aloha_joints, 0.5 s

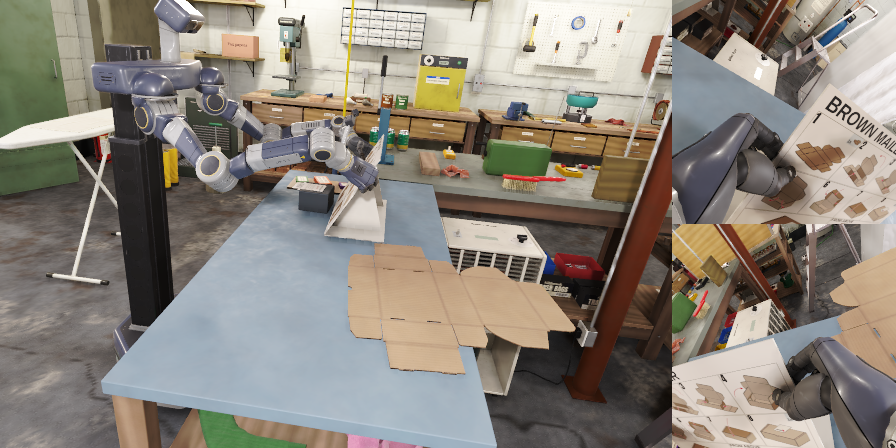R joints 28 72 -39 44 79 -67 36, 724 -180 206, 2 87 -50, 95 -18 -27, 0, tips 15 39 124, 20 53 125, 4 51 124, -13 50 121, -27 50 109. L joints 36 61 -43 52 88 -60 37, 705 198 167, 10 -94 -32, -93 -20 31, 0, tips 15 -38 124, 20 -52 125, 5 -50 125, -13 -50 121, -28 -49 109. Torso joints 535. Base. Camera 767 -1459 575, -9 92 -38, 99 13 7
[0.632, 1.073, -0.759, 0.904, 1.541, -1.040, 0.639, 0.00, 0.015, -0.038, 0.124, 0.020, -0.052, 0.125, 0.005, -0.050, 0.125, -0.013, -0.050, 0.121, -0.028, -0.049, 0.109, 0.491, 1.255, -0.672, 0.769, 1.373, -1.177, 0.624, 0.00, 0.015, 0.039, 0.124, 0.020, 0.053, 0.125, 0.004, 0.051, 0.124, -0.013, 0.050, 0.121, -0.027, 0.050, 0.109, 0.535, 0.000, 0.000, 0.000]

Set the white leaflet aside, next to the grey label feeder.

[0.629, 1.069, -0.766, 0.888, 1.548, -1.031, 0.625, 0.01, 0.016, -0.048, 0.121, 0.020, -0.048, 0.124, 0.005, -0.046, 0.124, -0.012, -0.048, 0.120, -0.028, -0.048, 0.109, 0.488, 1.241, -0.672, 0.766, 1.370, -1.165, 0.609, 0.00, 0.015, 0.047, 0.121, 0.020, 0.047, 0.123, 0.004, 0.049, 0.123, -0.013, 0.049, 0.121, -0.028, 0.051, 0.109, 0.535, 0.000, 0.000, 0.000]
